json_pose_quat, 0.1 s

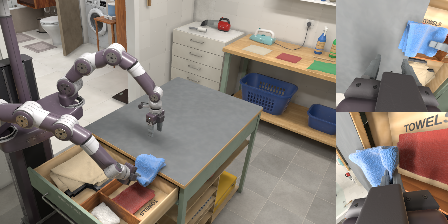R 510 204 831, -2 70 -71, 1 -71 -70, 12. L 463 399 983, 0 0 -100, 0 -100 0, 60. Base. Camera 1283 -611 1911, -50 69 -52, 79 61 4
{"right": {"position": [0.510, 0.204, 0.831], "rotation": [0.379, -0.925, -0.006, 0.007], "gripper": 0.012}, "left": {"position": [0.463, 0.399, 0.983], "rotation": [0.002, -1.000, -0.002, -0.001], "gripper": 0.060}, "base": [0.000, 0.000, 0.000]}

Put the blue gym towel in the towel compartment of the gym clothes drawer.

{"right": {"position": [0.513, 0.188, 0.816], "rotation": [0.344, -0.939, -0.004, 0.005], "gripper": 0.007}, "left": {"rotation": [0.002, -1.000, -0.002, -0.002]}}
